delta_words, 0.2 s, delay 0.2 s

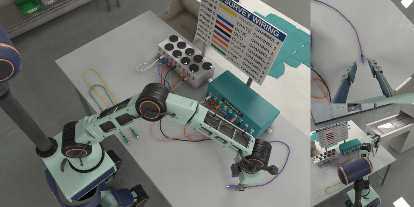R 300 1054 325, 1 100 1, 9 1 -100, 42. Base. Camera 1134, -2 84 55, 100 2 0

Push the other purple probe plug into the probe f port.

R left 1 down 8 near 5 cw 5 B500500500
